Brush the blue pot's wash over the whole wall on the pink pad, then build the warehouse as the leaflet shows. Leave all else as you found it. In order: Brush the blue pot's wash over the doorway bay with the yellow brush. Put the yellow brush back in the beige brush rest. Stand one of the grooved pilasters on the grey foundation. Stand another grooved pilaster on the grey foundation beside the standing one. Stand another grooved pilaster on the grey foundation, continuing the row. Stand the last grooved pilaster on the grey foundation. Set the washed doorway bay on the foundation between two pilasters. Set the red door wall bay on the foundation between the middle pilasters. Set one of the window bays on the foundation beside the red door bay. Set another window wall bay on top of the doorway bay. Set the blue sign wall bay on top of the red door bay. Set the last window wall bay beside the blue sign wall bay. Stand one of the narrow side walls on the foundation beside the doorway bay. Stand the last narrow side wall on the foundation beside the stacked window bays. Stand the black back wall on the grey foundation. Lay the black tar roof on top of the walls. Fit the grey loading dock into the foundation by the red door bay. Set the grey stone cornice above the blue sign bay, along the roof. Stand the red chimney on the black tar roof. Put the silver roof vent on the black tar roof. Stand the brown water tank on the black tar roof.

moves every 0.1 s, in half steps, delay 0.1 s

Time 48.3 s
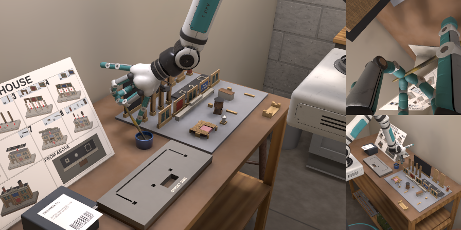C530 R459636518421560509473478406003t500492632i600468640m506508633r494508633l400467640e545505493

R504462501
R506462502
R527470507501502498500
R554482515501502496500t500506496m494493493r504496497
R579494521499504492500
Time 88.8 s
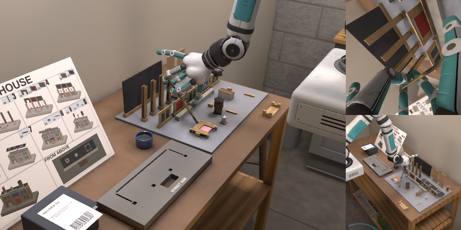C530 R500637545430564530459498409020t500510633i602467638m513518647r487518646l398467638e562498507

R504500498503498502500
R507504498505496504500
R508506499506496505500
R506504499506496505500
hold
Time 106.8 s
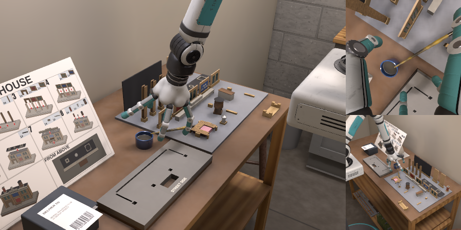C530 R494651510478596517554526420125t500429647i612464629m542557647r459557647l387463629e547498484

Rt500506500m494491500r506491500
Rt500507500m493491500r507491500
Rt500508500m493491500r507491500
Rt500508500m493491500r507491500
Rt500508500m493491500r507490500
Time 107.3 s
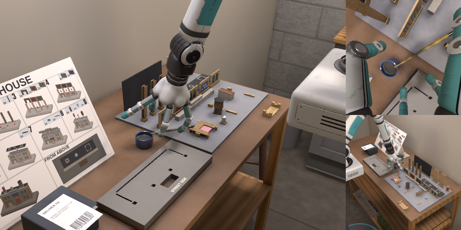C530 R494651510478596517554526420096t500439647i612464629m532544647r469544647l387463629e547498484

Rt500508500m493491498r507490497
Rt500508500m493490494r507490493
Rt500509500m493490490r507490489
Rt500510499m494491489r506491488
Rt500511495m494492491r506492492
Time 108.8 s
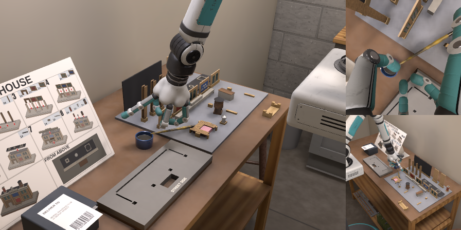C530 R494651510478596517554526420027t500478632i612464629m513517633r488517633l387463629e547498484

Rt500501499m499499499r501499499
Rt500501500m501500500r500501500l499500499
Rl496499496
R504500501l496499496
hold
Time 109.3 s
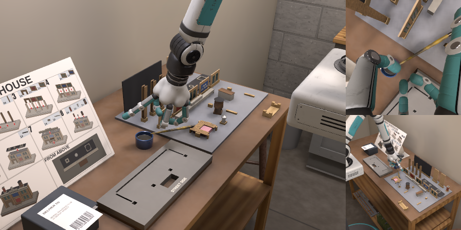C530 R494651510478596516554526420025t500479632i613464629m513516632r488517632l390464632e547498484

Rl496499496
Rl496499496
R502500501
R502502501
hold
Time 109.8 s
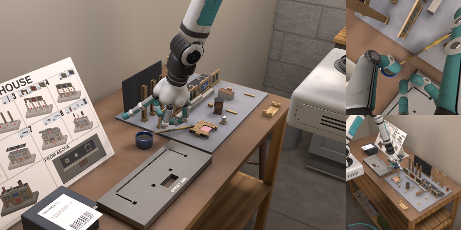C530 R494651510478596516554526420025t500479632i613464629m513516632r488517632l389464631e547498484

R503504502499502502500
R503508502
R503510502
R502512504499502502500
R502512504
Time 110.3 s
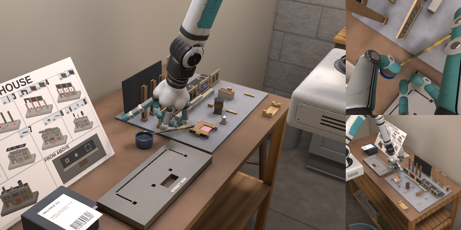C530 R494654511478596516552526419025t500479632i613464629m513516632r488517632l389464631e545500485

R502512504499502502500
R502512504
R502512504499502502500
R502510504
R504506505
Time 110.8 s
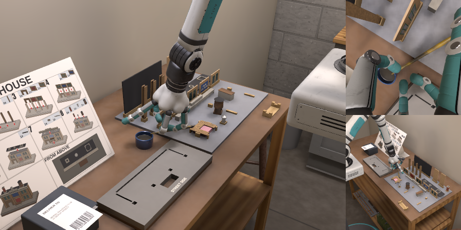C530 R494658512477596515551525418025t500479632i613464629m513516632r488517632l389464631e544503487

R503504502
hold
hold
hold
R502510501500500500500
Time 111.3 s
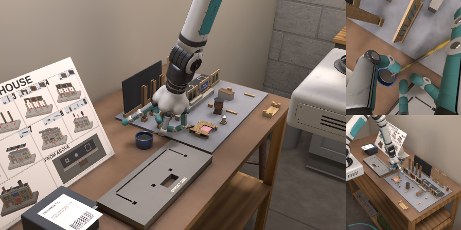C530 R493658512477596515551525418025t500479632i613464629m513516632r488517632l389464631e543503487

R498520503498498499500
R495524504
R498522503497500500500
R502512501
R502502501
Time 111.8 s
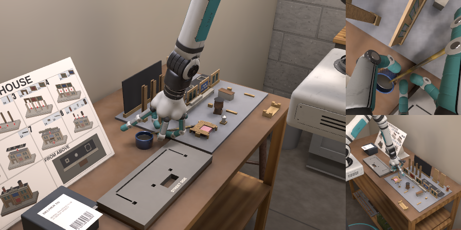C530 R492664512478597513552523418025t500479632i613464629m513516632r488517632l389464631e540508489

hold
hold
R503498500t500501500m499499500r501499500l498499498
R503496500499502502500t500504500m497497500r502496500
hold
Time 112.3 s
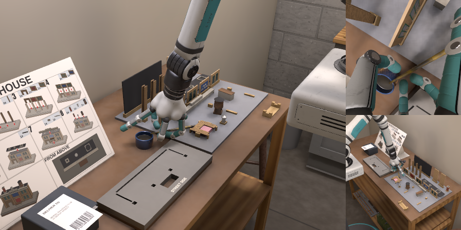C530 R492664512477597513551523417023t500480632i613464629m512516632r489516632l389464631e541508489

Rt500504500m497496500r503496500
Rt500504500m497496500r503496500
Rt500504500m497496500r503496500
Rt500504500m497496500r503496500
Rt500504500m497496500r503496500
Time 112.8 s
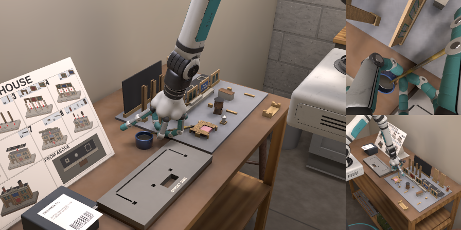C530 R492663512477597513551523417010t500487632i613464629m508510633r492510633l389464631e541508489

Rt500504501m497496500r503496500
Rt500504501m496496500r503496500
Rt500505500m495495501r504495501
Rt500501499m498499498r502499498
R503502500t500503496i498500502m497497495r504497495l500500499
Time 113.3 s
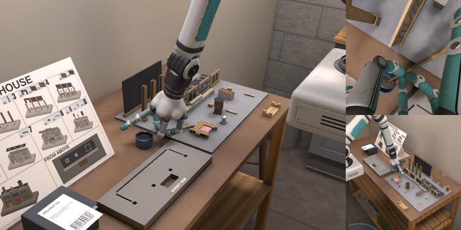C530 R492663512477596513551523417002t500491634i613464629m506507636r493507636l389464631e541508489

R503504500501498498500t500506494i494501505m495495493r505496493l503501503
Rm495495494r506495494l506502505
Ri494502505l506502505
Ri494502505l506502505
Ri494502505l506502504
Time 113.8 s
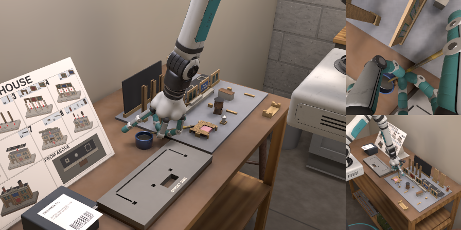C530 R492664512478597514552523418002t500491632i606465635m507506633r493506633l396466637e540508489

R504498501499500502500i494502505l504501503
R503494502498500503500i494502504
R502490501496500505500
hold
Ri497501502m494496496
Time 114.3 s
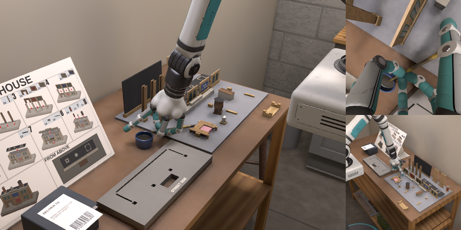C530 R492662512476596512551523417002t500491632i598468641m507506633r493506633l400468640e541507490

R504498501t500506495i496501502
hold
hold
Ri497501501
R503498500
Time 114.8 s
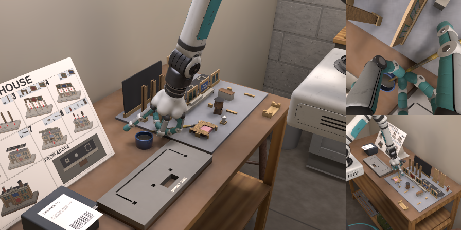C530 R492662512476596512551523417002t500491632i593469643m507506633r493506633l400467640e542507490

R503496500498500503500i497501502
R503492500496500505500i497501501
R503490500496500505500
R501490498496500505500
R498490496495500506500
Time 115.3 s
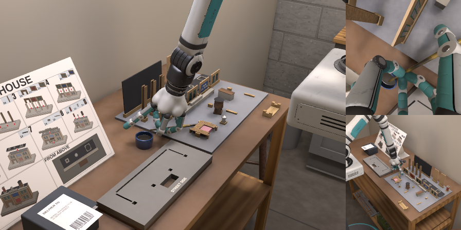C530 R492661512473596509550522416002t500491632i589471645m507506633r493506633l400467640e543506490

R495488494495500506500
R490488493495500506500
R487488491495498506500
R488484493495500506500
R489480495495500506500
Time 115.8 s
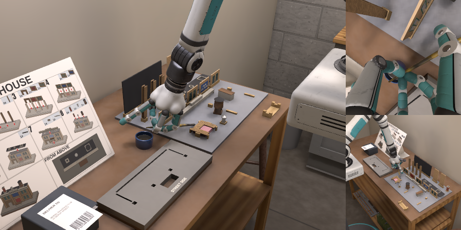C530 R488658510467594505549521416002t500491632i589471645m507506633r493506633l400467640e544504490

R492476497496500509500m494497496r506495494
R495472496495500511500
R498468499495500511500
R499464502495500511500
R502462501495500511500
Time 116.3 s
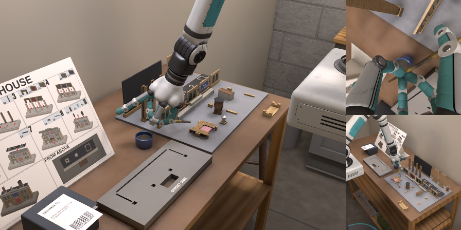C530 R486650509458591500547522415002t500491632i589471645m507506633r493506633l400467640e548499490

R503460502493500510500
R504464501494500508500m495498497
R504472501497502508500
R504484501
R502494501499500502500
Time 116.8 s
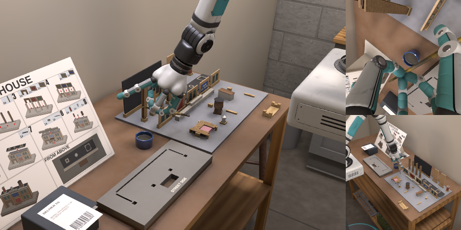C530 R486642509452588498545522413002t500491632i589471645m507506633r493507633l400467640e554494490

hold
hold
R489488505496504505500
R475478507492510507500
R467472511487520511500
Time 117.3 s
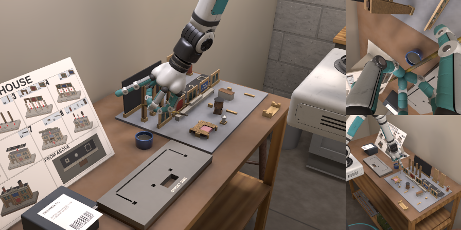C530 R483640510450586496541520411002t500491632i589471645m507506633r493507633l400467640e554494490

R465472511482526514500
R467476511481528516500
R470478510483528517500
R473480510483528517500
R474484508481528516500
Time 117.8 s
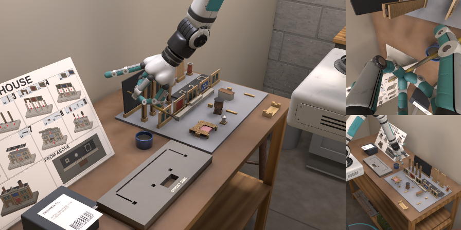C530 R473633513437578497515509401002t500491632i589471645m507506633r493507633l400467640e554495491

R477486508480530517500
R478486506480530517500
R480486507481528516500
R480488507483528517500t500507494m494499497
R481492506483528517500
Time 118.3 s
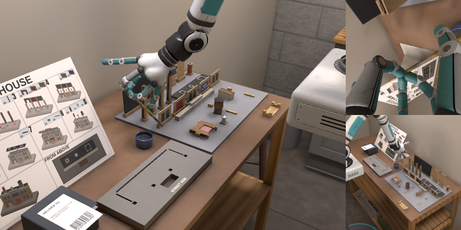C530 R466630515426567503487490401002t500491632i589471645m507506633r493507633l400467640e552497491

R482494504482526514500
R484498505486522512500
R489500505491514508500
R496500502496506505500
R502498501499502502500
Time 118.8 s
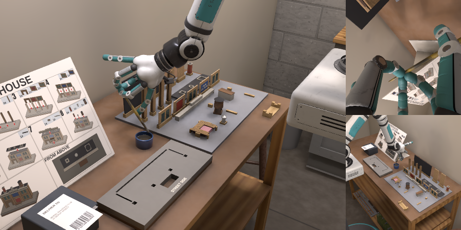C530 R461630516421561509473478406002t500491632i589471645m507507633r493507633l400467640e549499491

R502498501
Rm494499498
R503500500
R502508501
R499518502
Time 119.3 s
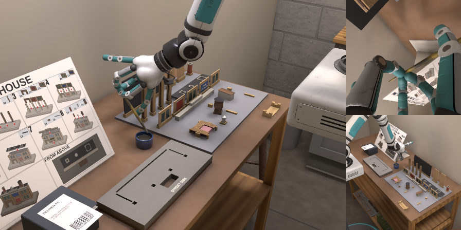C530 R461631516421561509472478407002t500491632i589471645m507507633r493507633l400467640e548500491

R499524502
R503528500
R503526500
R504520501
R503510502
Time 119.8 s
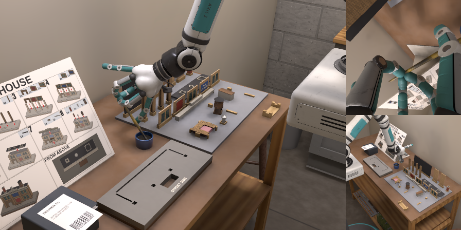C530 R460637516421561509472478406002t500491632i589471645m506507633r493507633l400467640e545505493

hold
R503498500
R503494500
R503482500
R503468500
